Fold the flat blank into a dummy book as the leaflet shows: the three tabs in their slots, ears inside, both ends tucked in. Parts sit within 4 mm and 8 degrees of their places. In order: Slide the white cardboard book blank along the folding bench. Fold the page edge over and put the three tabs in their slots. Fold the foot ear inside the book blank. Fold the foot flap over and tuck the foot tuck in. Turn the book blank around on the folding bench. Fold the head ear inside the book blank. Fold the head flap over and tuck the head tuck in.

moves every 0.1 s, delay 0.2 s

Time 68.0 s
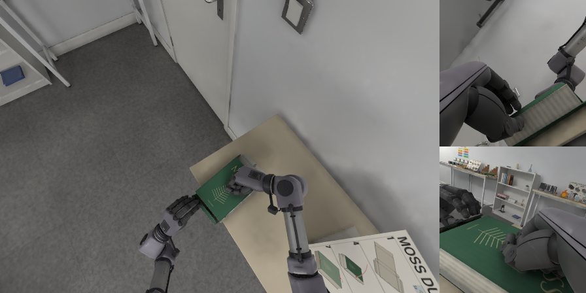C570 R506695284451586483425469558000t534566601i522542564m505540564r489538558l473537554e553654201 L477692269575511566492599493009t515467623i521444625m505441625r489445621l470444610e452654189 E492569

Lm500502500r500502500
Lt500496499i500502499r500502500l500502500
Rt498498503 Lm500501500
Lt499500502i500495501m500498501r499493500l499493500
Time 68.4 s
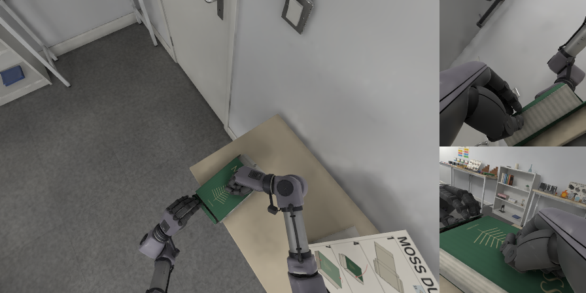C570 R506695284451586483424469558000t534566601i522542564m505540564r489538559l473536555e553654201 L477692269575511566492599493006t515465623i521446624m505443625r489447622l470446610e452654189 E492569

hold
hold
Lm500499500r500498500l500498500
Rl500501500
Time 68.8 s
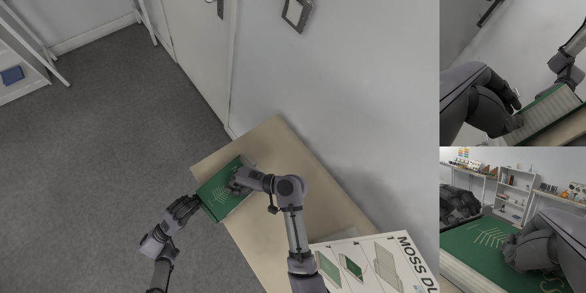C570 R506695284451586483424469557000t534566602i522542564m505540564r489538559l473536555e553654201 L477692269575511566492599493009t515465625i521442625m505441625r488441621l469440610e452654188 E492569

Rr500500499 L501503500
L501506501498500502500t500501500
L502506502497500504500
L504503503497500504500
L505501503t501500499
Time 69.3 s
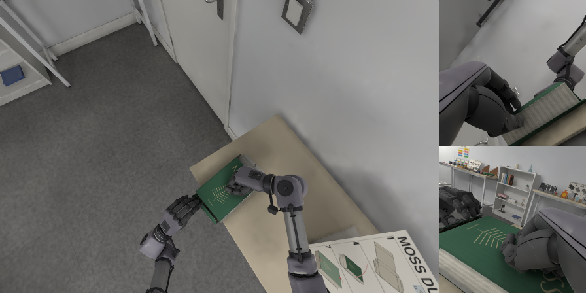C570 R506695284451586483424469558000t534566602i522542564m505540564r489538559l473537554e553654201 L477693269575513565490599491010t515465625i521441625m505441625r488441621l469440610e451654188 E492569

Rt498497502 L504500503500500500500
L504501502502500498500
Rt498497503l500499500 L503501502504500496500m500501500
Rr500499500 L503501502504500495500t501499500
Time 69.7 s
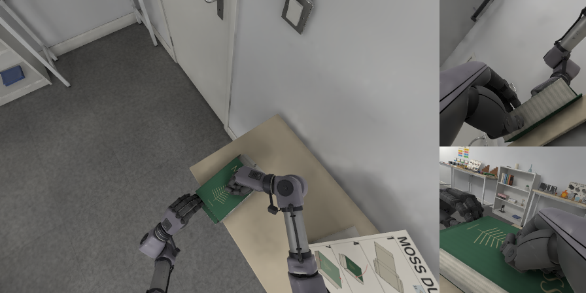C570 R506695284451586483425469558000t534566601i522542564m505540564r489538558l473537554e553654201 L479694270574516565488599490011t515466624i522441626m505440625r488441621l469440610e452654189 E492569

hold
L503499502501500498500t500499500
L503498502i500502499m500502499
Rr500501500 L503497502t500498500
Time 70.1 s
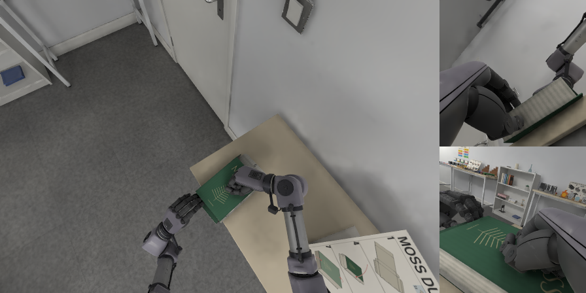C570 R506695284451585483425469558000t534565602i522542564m505540564r489537559l473536554e554654201 L479694271575510566493600494011t515466624i522440626m505440626r488440622l469440610e452654193 E492569

L503496502
L503495501499500501500m500502499
Rl500501500 L501494500498500503500t501495500
L500494499497500504500t501494499m500501500
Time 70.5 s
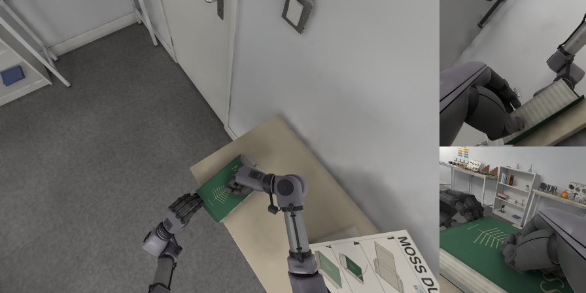C570 R506695284451586483425469558000t534566602i522542564m505540564r489538558l473536554e553654201 L479693271575510566493600494013t514469625i521441625m505441625r488441622l469440610e453654191 E492569

Rr500500501 L500494499497500504500t501493499i500499501m500499501
L501496500498500502500
L502498501m500499500
L503500502
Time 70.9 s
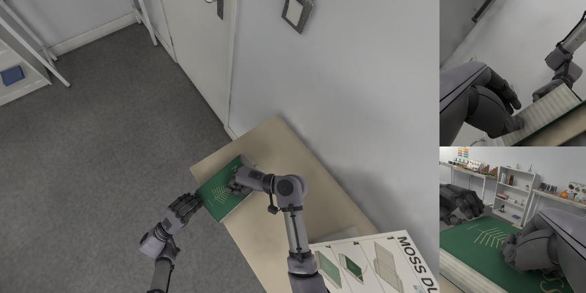C570 R506695284451586483425469558000t534566602i522542564m505540564r489538559l473537554e553654201 L479691270574517565487599489010t515466625i521441625m505442625r488441622l469440610e453654185 E492569

L503500503t501495498
L504500503t502495498
L504499503
Rl500499500
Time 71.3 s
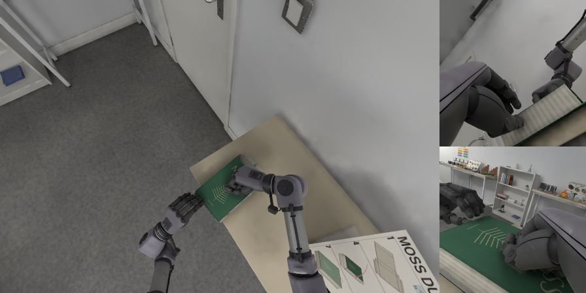C570 R507695284451586483425469558000t534566602i522542564m505540564r489538559l473537554e553654201 L479691271574517565487598488010t515465625i522441626m505441625r488441622l469440610e453654186 E492569

Rt498496503 L503500502
L504500503
Lt501495499
hold
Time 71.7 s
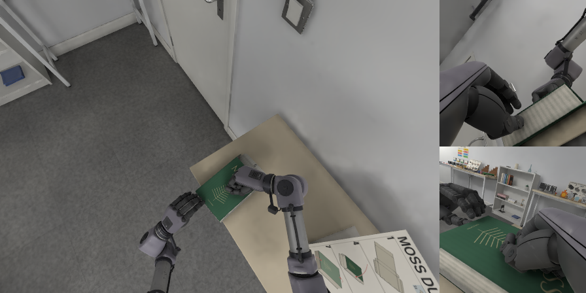C570 R507695284451586483425469558000t534566602i522542564m505540564r489538559l473536554e554654201 L480691271574518565487598488009t515465624i522441626m505441625r488441622l469440610e453654186 E492569

hold
R500502497 L499499498t501498499i500498500m500498500r500498500l500498500
R500494497 L493499493t501502499i501495500m500494500r499494500l499495500
R500478497l500501500 L481501483t500510500i501491500m500491500r499491500l498492500
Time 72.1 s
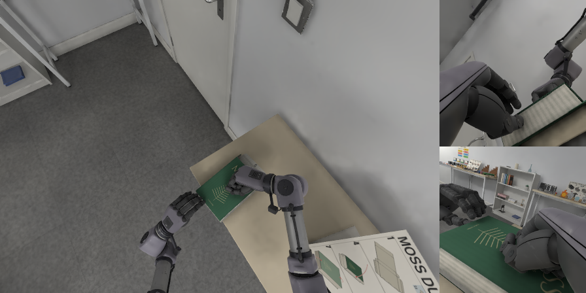C569 R507695284451585482425469558000t534565602i522542564m505540564r489538559l473536554e553654201 L480691271574517565487598489008t516463624i522440626m505441625r488440621l469439610e453654186 E492569

R499462498t500501499r500500499 L472500474499500501500t499514501i501489500m500489500r499491500l498490500
R499457500t501503498 L476496473497504504500t499514501i501490500m500490500r499490500l498491500
R499460500t501503497 L487491476495508507500l499493500
R501476500t501502498 L494489479495510508500
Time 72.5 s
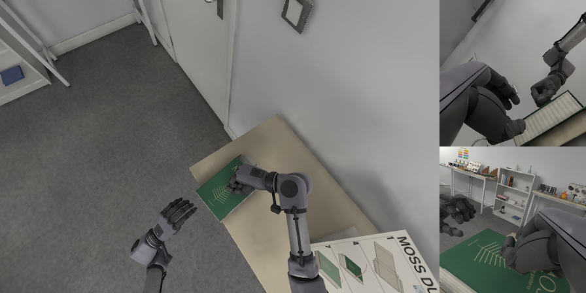C570 R506681283451585482425469558000t533563604i522542563m505540564r489538559l473537554e552653200 L471690262575521563484598487032t515476624i523429626m505429625r487429622l467429610e447652178 E492569

L494488478494510509500
L493488477494510509500
L494489478494509508500
L497494487497505505500
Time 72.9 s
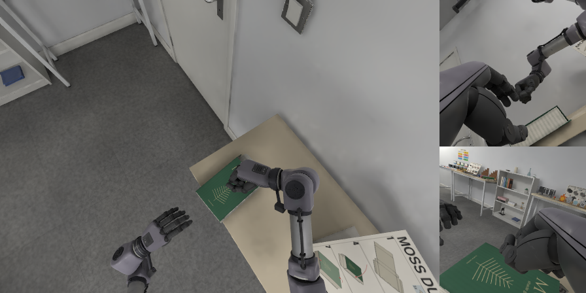C570 R507675283451585482425469558000t534564602i522542563m505540564r489538558l473537554e551653201 L468686252580536549469593482039t515480624i523426626m505426625r487425622l466425610e439648166 E492569

R500500501 L499498496499502501500
hold
hold
hold
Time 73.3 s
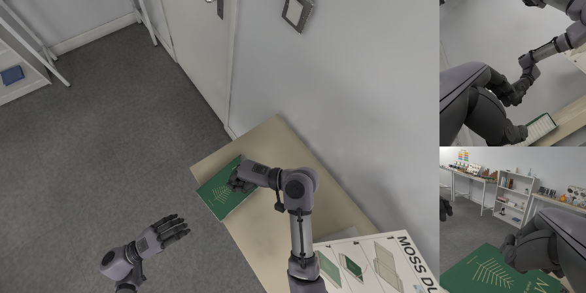C570 R506675284451585481424469558000t534564602i522542563m505540564r489538558l473537554e551653201 L468684249580541544464591480039t515480624i523426626m505426625r487425622l466425610e436647163 E492569

hold
B500504502
B499513510
B497527522
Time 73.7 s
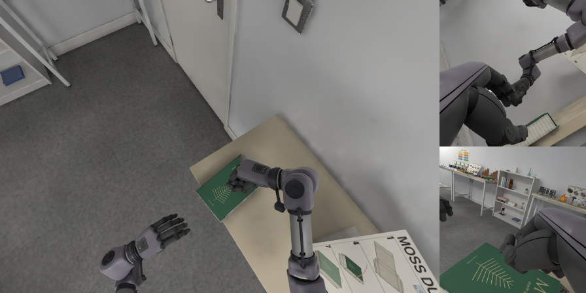C570 R507675284451585481424469558000t534564602i522542563m505540564r489538558l473537554e551653201 L468684249580540544465592481039t515480624i523426626m505426625r487425622l466425610e436647163 E492569

B495541534
B494552542
B493558547
B492561549
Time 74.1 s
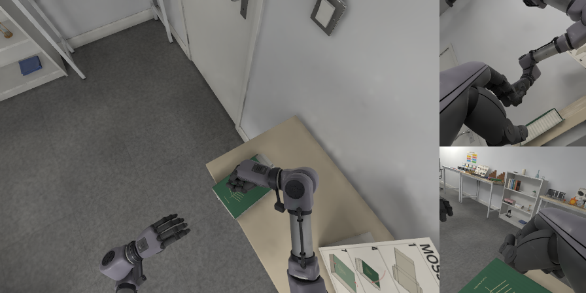C570 R506675284451585481424469558000t534564602i522542563m505540564r489538558l473537554e551653201 L468684249580540544465592481039t515480624i523426626m505426625r487425622l466425610e436647163 E492569

L501500499 B492561550
B493556546
B494548540
B496537530
